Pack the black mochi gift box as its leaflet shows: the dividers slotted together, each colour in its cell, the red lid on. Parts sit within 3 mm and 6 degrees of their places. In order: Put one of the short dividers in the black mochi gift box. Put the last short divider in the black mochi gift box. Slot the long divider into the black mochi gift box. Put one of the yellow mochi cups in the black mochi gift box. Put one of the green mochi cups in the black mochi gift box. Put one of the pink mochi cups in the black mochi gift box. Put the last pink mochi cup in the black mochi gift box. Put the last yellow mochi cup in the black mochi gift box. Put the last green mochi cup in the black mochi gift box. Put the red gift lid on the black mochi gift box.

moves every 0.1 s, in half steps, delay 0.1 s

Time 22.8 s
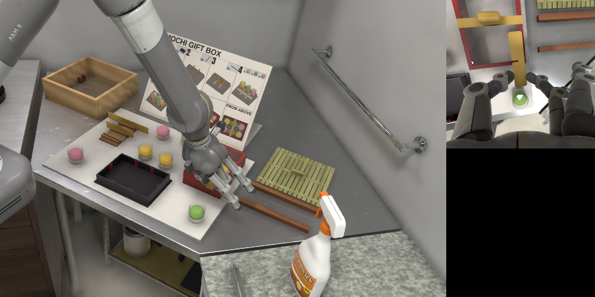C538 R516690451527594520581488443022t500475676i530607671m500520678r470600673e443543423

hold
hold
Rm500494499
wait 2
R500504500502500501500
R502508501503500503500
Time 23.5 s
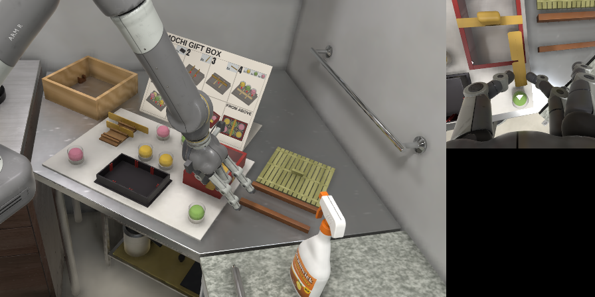C538 R516690451527594520581488443022t500475675i530607671m500521679r470600673e443543423

R502512501502500505500
R502514501504500506500
R500514500504500506500
R503512499504500506500
R502510501
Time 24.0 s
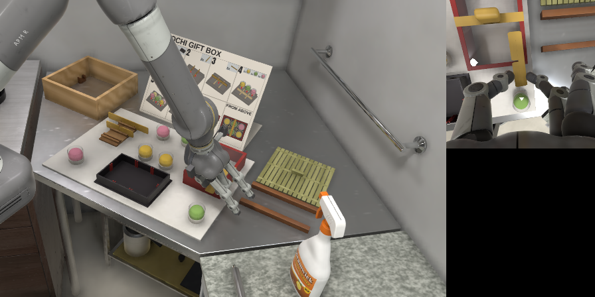C538 R517693451523595523582494443022t500475675i530607671m500521679r470600673e447546422

R500506500501502503500
R499502502
Rt500503499m500495498
R500500500t500501500m500498500
Rt500499500m500501500
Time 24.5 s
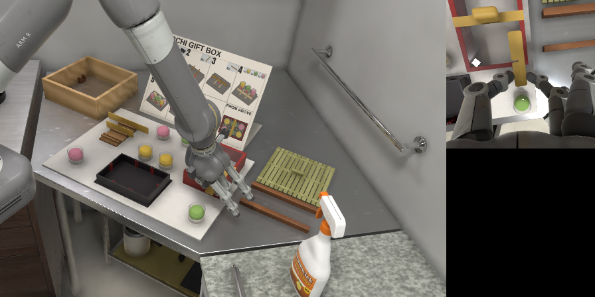C538 R517694452521595523581496442023t500475675i530607671m500521679r470600673e448547422

Rt500498500m500502500
Rt500496500m500503500
Rt500495500m500504500
Ri500509494m500506499r500512493
Rt500498500i500511492r500515491
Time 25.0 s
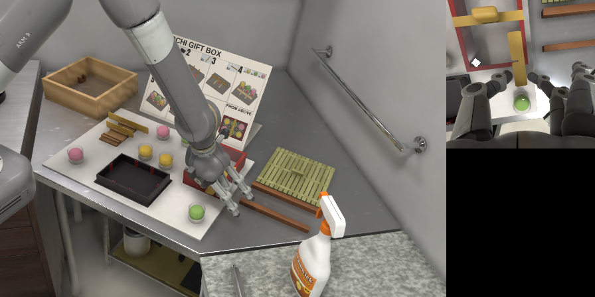C538 R517694451521595523581496442031t500471676i530607671m500525679r470600673e448547421

Ri500514489r500515490
Ri500509492m500501500r500512492
Ri500509492r500510492
Ri500509492r500507494
hold
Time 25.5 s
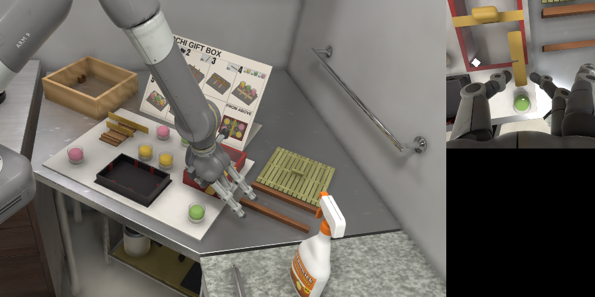C538 R517694452521595523581496442036t500470676i530619662m500529678r470621660e448547421

Ri500505496
Ri500503497r500501499
hold
Ri500501499r500501500
R500500500498500499500
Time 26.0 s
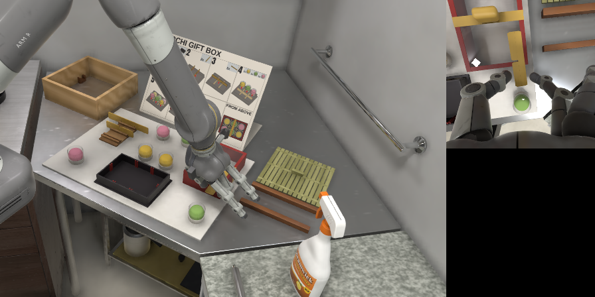C538 R517694452521595523581496442036t500470676i530625657m500529678r470624657e448547421

R497502501491500496500
R497502503483500490500
R497500505478500485500
R497500505476500485500e454506580
R497502503474500484500
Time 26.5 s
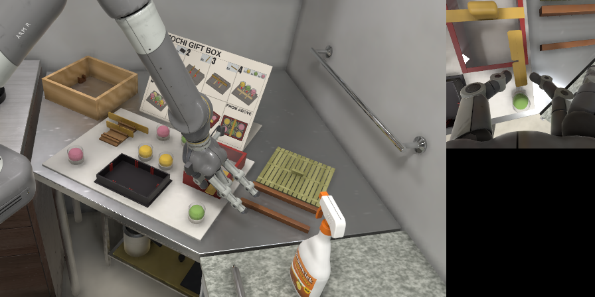C538 R516695452528595511581483443036t500470676i530625657m500529678r470625657e443547431

R497502503475500482500e444518593
R497500505475500482500
R498502504475500482500e433538601
R496504505474498479500
R497504503472498479500
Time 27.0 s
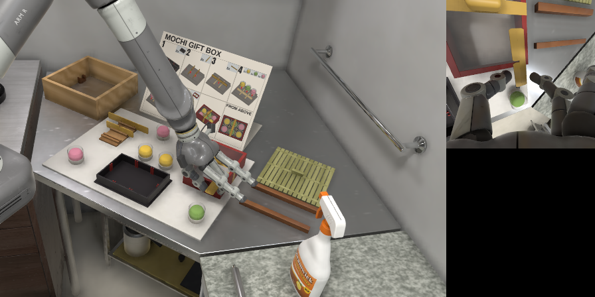C538 R516695452543590491576458450036t500470676i530625657m500529678r470625657e429553455

R497502503471496478500e405578606
R497502505470494475500
R497502503471494476500
R498502504479496479500
R499500502486498487500
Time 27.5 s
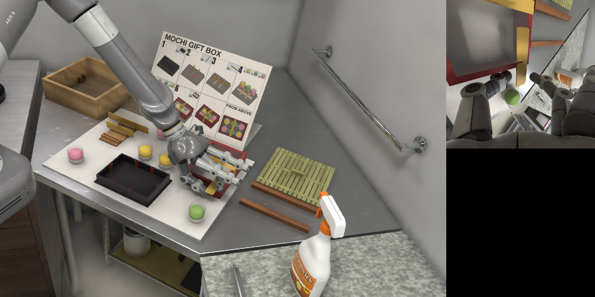C538 R515695453561575473567433467036t500470676i530625657m500529678r470625657e404574481

R501500498
Rt500507500m500493500
Rt500512500m500488500
Rt500502500m500499500
Rt500504499i500497502m500494498r500498501
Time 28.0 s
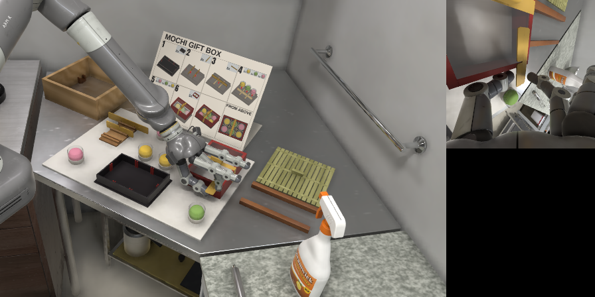C538 R516695453564571470564430470022t500476676i530625657m500522678r470625657e398582486

Rt500504500i500499500m500495500r500499500
Rt500504499i500499501m500494499r500499500
Rt500505499i500496503m500493498r500496504
Rt500499500i500501499m500501500r500502499
Rt500502500i500501500m500497500r500500501
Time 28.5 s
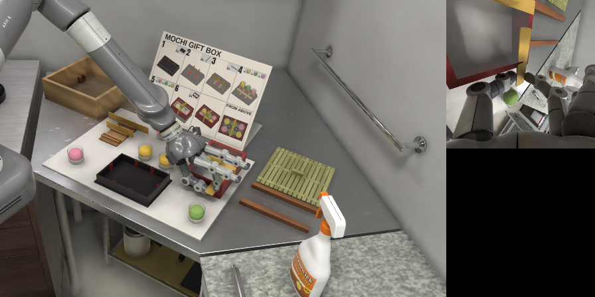C538 R516695453564571470564430470012t500480675i530621660m500515676r470622659e397582486

Rt500500501i500504497m500501502r500502498
Rt500501500i500501499m500499500
Rt500501501i500501500m500501501
Rt500502500i500499501m500497499
Rt500504499i500495504m500493498r500494505
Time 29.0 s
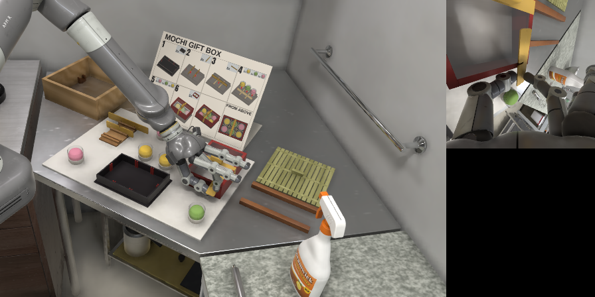C538 R516695453564571470564430470012t500481676i530624657m500516678r470624657e397582486

Rt500505498i500493506r500493506
Rt500503499i500492506m500497499r500492506
Rt500501500i500492506r500492506
Rt500499501i500492505m500501501r500493505
Ri500496503r500496503
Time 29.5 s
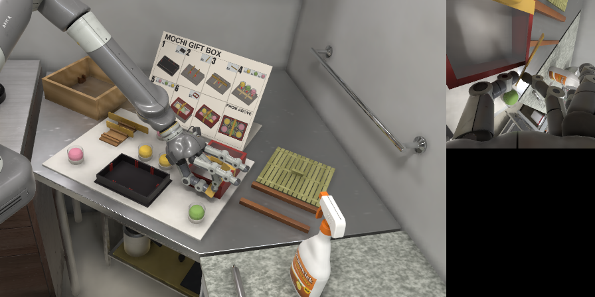C538 R516695453564571470564430470003t500484675i530614665m500511676r470614665e397582486

Rt500502500i500501500m500498500r500501500
R500498500t500505498i500498502m500492497r500497502
R500496500t500507497i500492505m500490496r500495503
R500494500t500506498r500495503
R500492500i500492505r500493504
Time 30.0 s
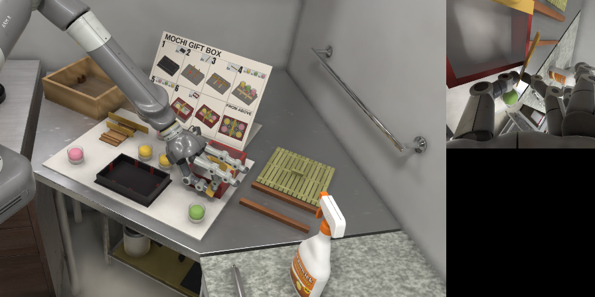C538 R516695453564571470564430470000t500486674i530608670m500508676r470609669e397581486

R500492500i500492504r500492505
R500492500i500493504r500492504
R500490500t500505498i500495503r500494503
R500492500i500495502r500496502
Ri500497501r500495502
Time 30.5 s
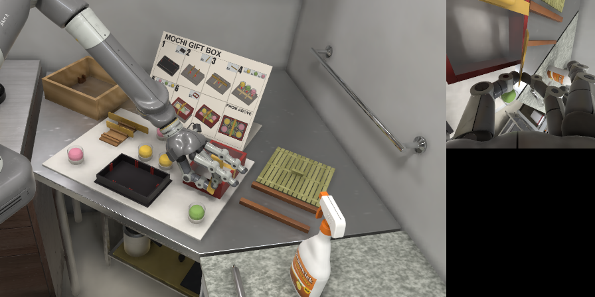C538 R516692453564571470564430470000t500487675i530598675m500508676r470599674e397580485

hold
hold
R501498498503500503500
R503496499507500514500
R503494499511500525500
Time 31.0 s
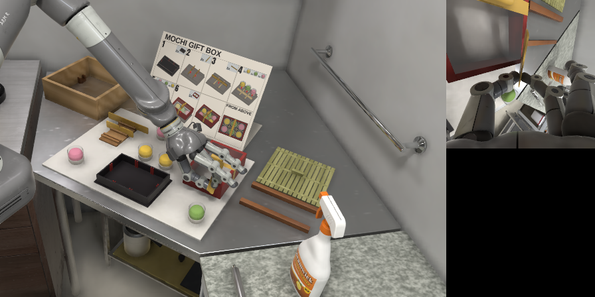C538 R515692453562573471566432469000t500487674i530596676m500508676r470594676e398578484

R505492498513500528500e588410424
R505492498514500526500e586418418
R505492498514500526500
R503492497513500528500
R505492498513500528500
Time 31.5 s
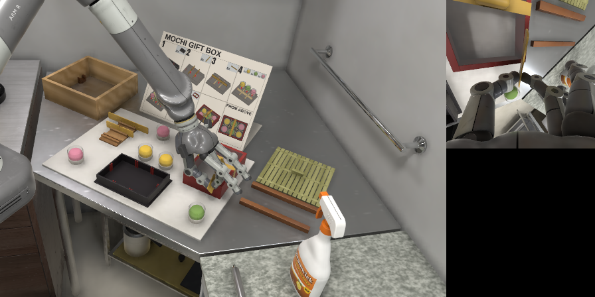C538 R516691453542589480580454462000t500487674i530596676m500508676r470594676e418558466

R504492500513500528500
R504494500513498528500
R505494498513498528500
R503494497513500528500
R503496499511500523500
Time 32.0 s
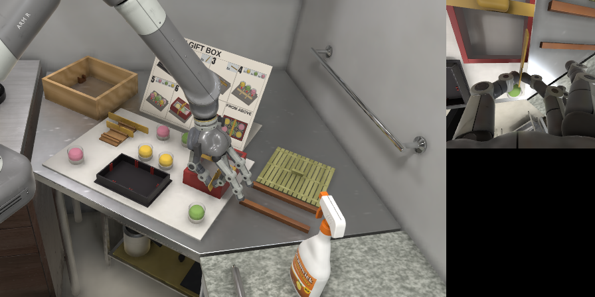C538 R517689453518598491589480459000t500487674i530596676m500508676r470594676e435551448

hold
R500500500
R500500500502502501500
R500500500
hold
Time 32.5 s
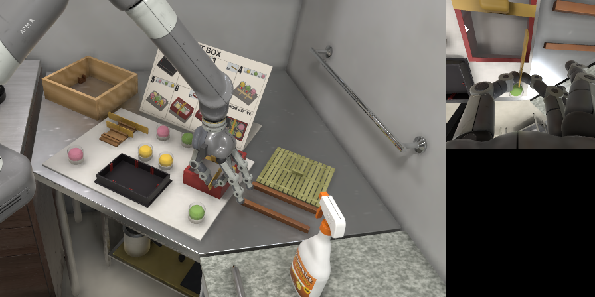C538 R517689453510599495590489458000t500487674i530596676m500508676r470594676e441551442

hold
hold
hold
R500502500493498506500
R501504503489498510500
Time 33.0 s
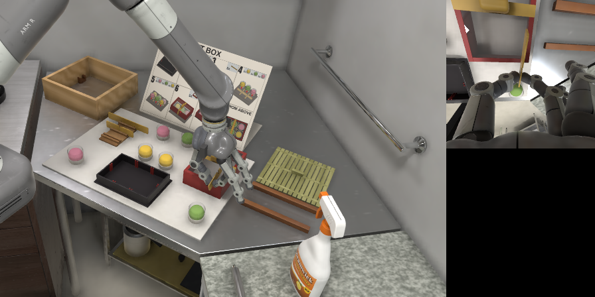C538 R517689452509599495590489458000t500487674i530596676m500508676r470594676e441551442

R504506506483498514500
R505508504478498519500
R503508503477498520500
R503508503479498517500
R503506503483498512500
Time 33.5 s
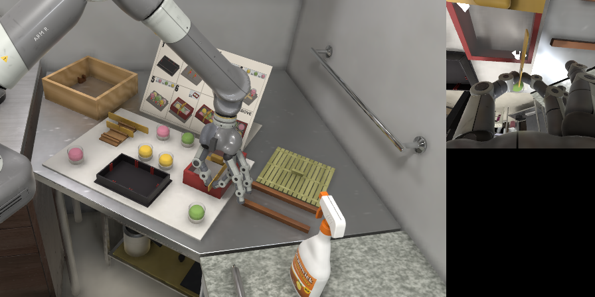C538 R517690453494597477592496461000t500487674i530596676m500508676r470594676e445561451

R501504503490498508500
R500504500494498504500
R501506498
R500504500
R500502500
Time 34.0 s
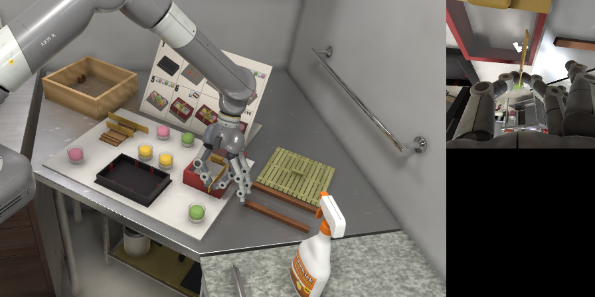C538 R517692453490595470593498463000t500487674i530596676m500508676r470594676e447568455

hold
Rt500504499i500499500m500495499
Rt500501500m500498500
Rt500499500i500501500m500501500
Rt500498500i500501500m500502500
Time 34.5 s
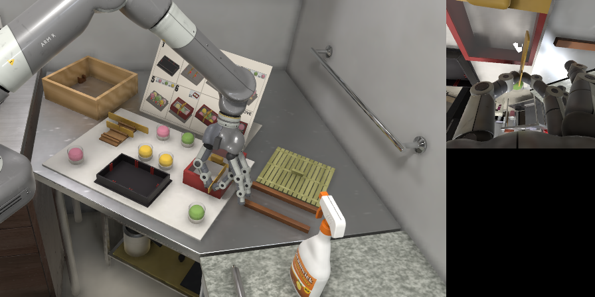C538 R517692453490595470593498463000t500486675i530595676m500509677r470594676e447568455

Rt500498499m500502499
Rt500498500
hold
Ri500514492m500504501r500514493
Rt500498501i500517490m500504502r500520489
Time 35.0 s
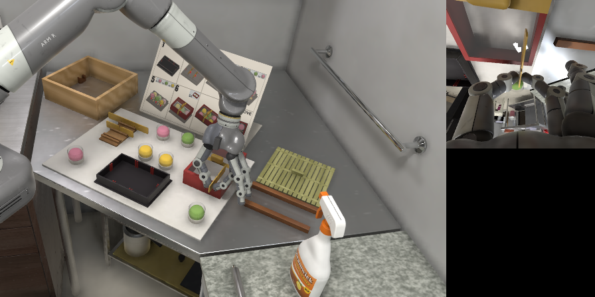C538 R517692453490595470593498463004t500484675i530596676m500511676r470595676e447568455

R501498503503502497500i500516490m500504502r500522486
R503498508507502494500t500498501i500515490m500503501r500516489
R504496511510500492500i500511492r500511491
R504494511513500491500i500509493r500506495
R504494511514502489500r500502498
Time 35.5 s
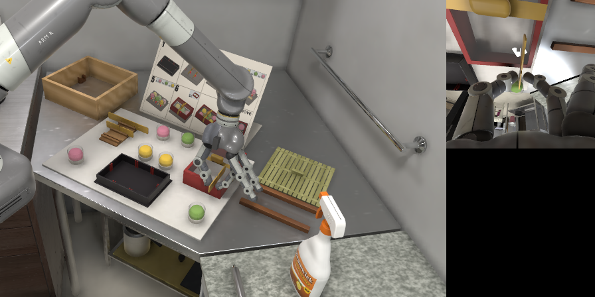C538 R518691455494597476592496462010t500482676i530621661m500516678r470622660e446565454

R506496511514502489500i500505496
R505496513514502489500t500499500r500505496
R506494511514502489500i500502498
R506494511512502488500
R504496511512502488500
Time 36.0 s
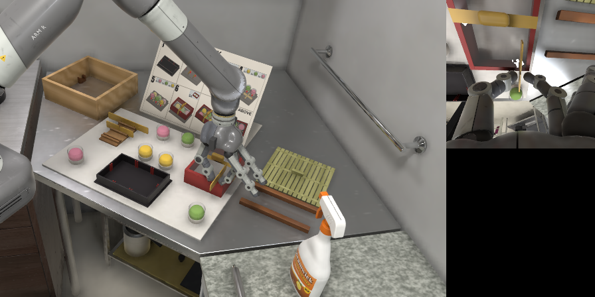C538 R520690459504599489591491459011t500481676i530624657m500516678r470624658e444559449

R502496510510502492500
R502496505507502494500
hold
hold
hold
hold
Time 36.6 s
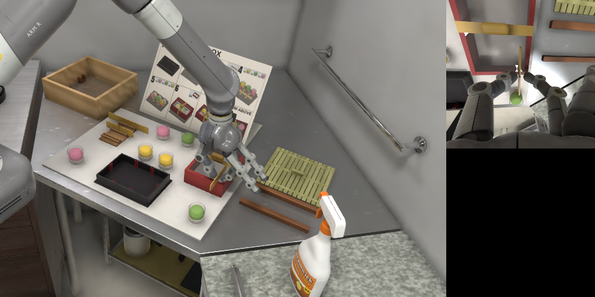C538 R521690461510599495590489457011t500481676i530625657m500516678r470625657e442555447

R500490500
R500478500t500499500m500502500
R500466500
R501464503500498500500m500501500
R501476507
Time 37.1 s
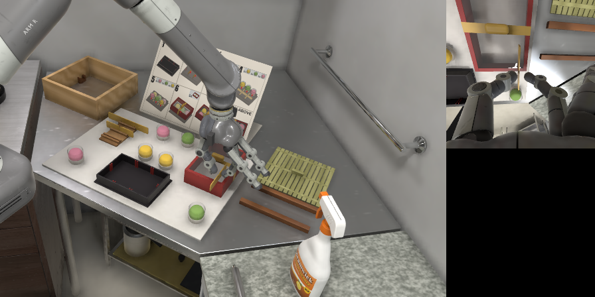C538 R521684461510599495590489458014t500481676i530625657m500518678r470625657e440553446

R501492507500496500500
hold
R502500501
hold
hold
hold
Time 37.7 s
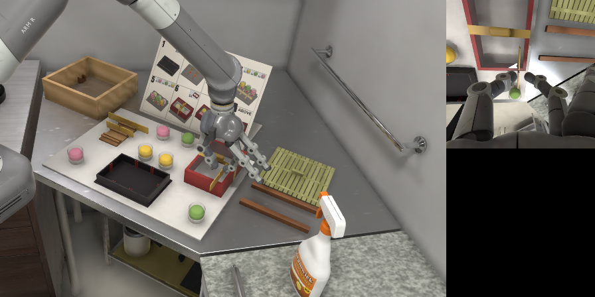C538 R521682462510599495591489460014t500480676i530625657m500518678r470625657e439552445

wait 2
R504500511
R512500526
R523502550
R531502567
R526502558
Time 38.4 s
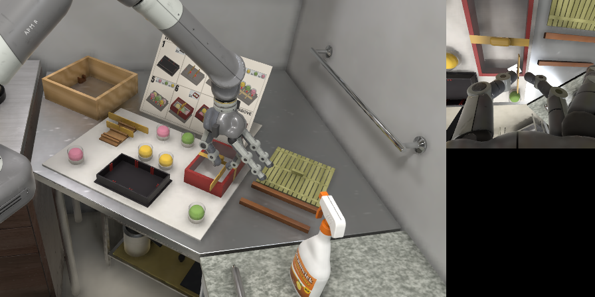C538 R524682468510599495591489460014t500480676i530625657m500518678r470625657e441555448

R516500536500500500500
R507498514
hold
hold
hold
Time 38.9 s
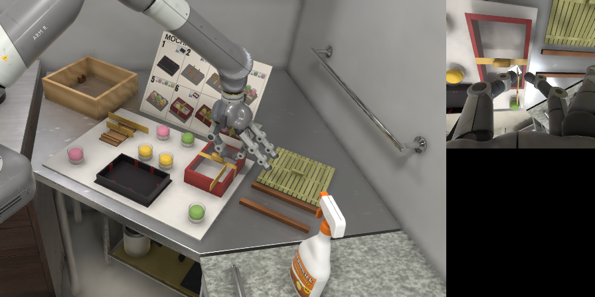C538 R528682477510599495591489459014t500480676i530625657m500518678r470625657e443561452

hold
R496500509500504500500
R491502524500510500500
R482504549500520500500
R476504566498528499500
R474504576498532499500
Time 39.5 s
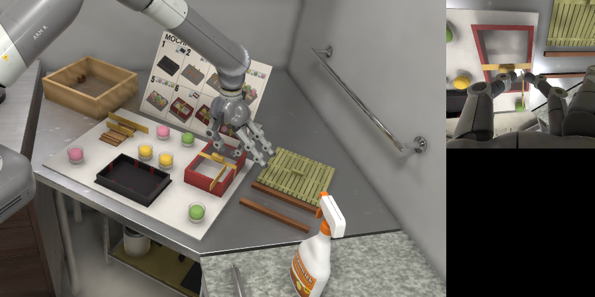C538 R526683482509599495587489452014t500480676i530625657m500518678r470625657e441562456

R472504580500532500500
R472504580500532500500
R473504578500532500500
R471506577500532500500
R474506572501530498500
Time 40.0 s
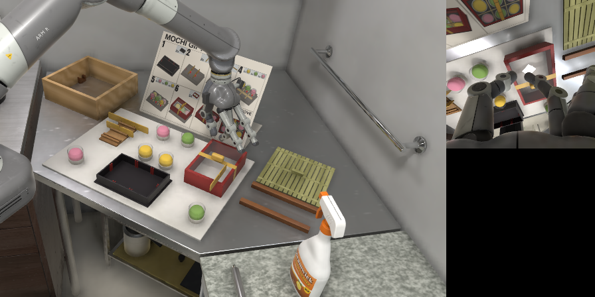C538 R518684504507599491568489427014t500480676i530625657m500518678r470625657e435572468

R482504553501522498500
R489502533500512500500
R496506514502506501500
R501512503
R501520498
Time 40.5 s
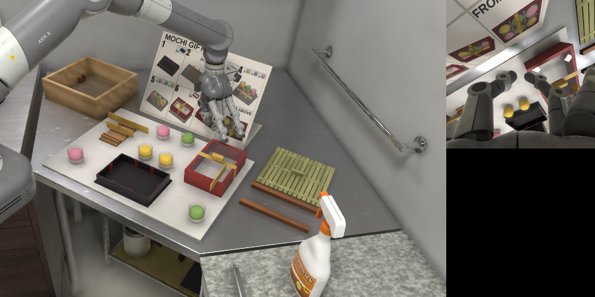C538 R514685517506599490553488416014t500480676i530625657m500518678r470625657e433579474

R500522500
R500518500
R500510500t500504500m500496500
Rt500505500
Rm500496500
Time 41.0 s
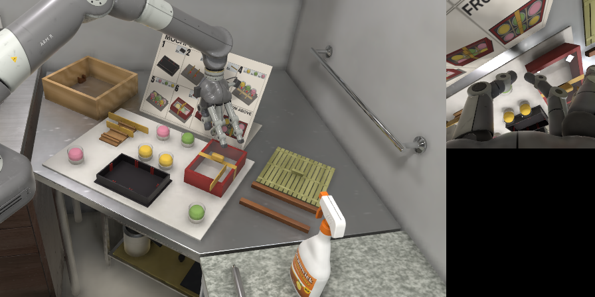C538 R514690517506599490553489416013t500481676i530625657m500517678r470625657e434581474

R500500500t500505500m500495500
Rt500505500
Rt500505500m500495500
Rt500505500m500495500
R500492500t500502499i500499501m500496498r500499501
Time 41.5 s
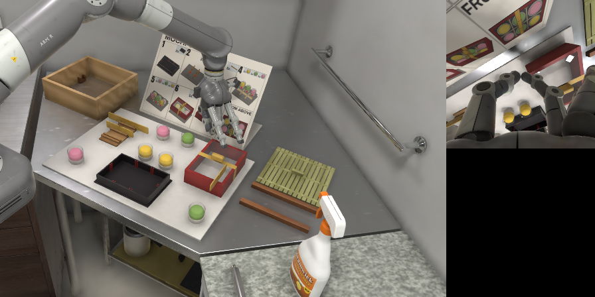C538 R514690517506599491553489416000t500488676i530625657m500510678r470625657e433581474

R500484500t500506498i500495504m500490496r500496504
R500480500t500504499i500493506m500494498r500493506
R497484497i500492506r500493506
R483492485500494500500t500503499i500492506m500495498
R463498470500490500500i500493505
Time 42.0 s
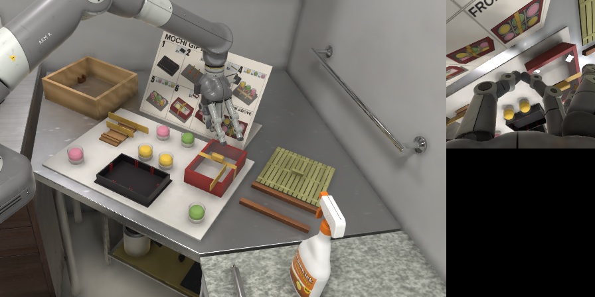C538 R513686516506599491553489416000t500490676i530618662m500509678r470617663e433579474

R437498451500484500500i500495504
R419498436498478499500i500497502m500495498r500501499
R408498427498476499500
R406498426499476502500
R407500424499474502500
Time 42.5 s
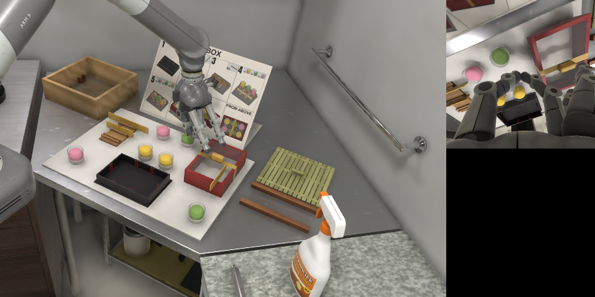C538 R496686502508599492567489426000t500490676i530611668m500509678r470614666e420560467

R407500424497474501500t500502498m500496498
R405500425497476501500
R406502426497476501500
R409516425497476501500
R413530427497478501500
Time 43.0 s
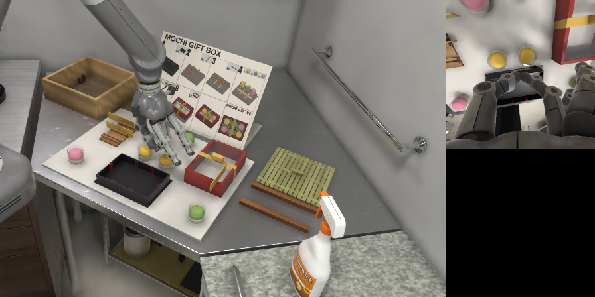C538 R470686481510599494583488445000t500489676i530611668m500509678r470613667e408542453

R434530448499482502500
R460522468499490502500
R483512484499496502500
Rt500502499
Rm500497499
